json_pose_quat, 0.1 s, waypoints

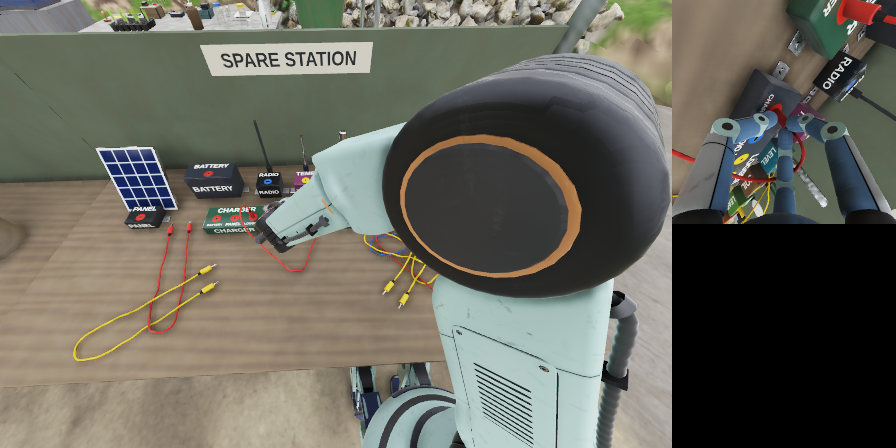R 475 310 65, 71 7 -70, 70 7 71, 11, tips 0 -18 147, 8 7 145, -9 7 145. Base. Head -3 54. Camera 57 206 581, 58 -3 -81, -5 -100 0
{"arm": {"position": [0.475, 0.310, 0.065], "rotation": [0.258, 0.620, 0.684, 0.284], "gripper": 0.011, "thumb": [0.000, -0.018, 0.147], "index": [0.008, 0.007, 0.145], "middle": [-0.009, 0.007, 0.145]}, "base": [0.000, 0.000, 0.000], "head": [-0.050, 0.949]}

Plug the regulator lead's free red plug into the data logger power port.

{"arm": {"position": [0.477, 0.310, 0.069], "rotation": [0.259, 0.619, 0.687, 0.277], "gripper": 0.000, "index": [-0.001, 0.005, 0.140], "middle": [0.001, 0.005, 0.141]}, "head": [-0.052, 0.947]}
